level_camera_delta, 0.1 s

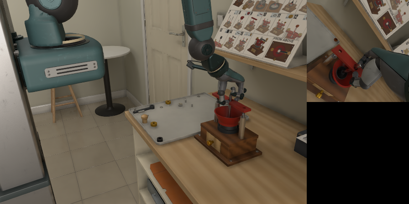R 249 355 767, 9 99 -10, 92 -5 40, 13, tips 18 27 107, 18 65 108, 6 45 63. Base. Camera 525, -2 40 92, 100 4 0

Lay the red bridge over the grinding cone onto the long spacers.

R500504500500500500487t500508496i501491496m500500500 B500500500
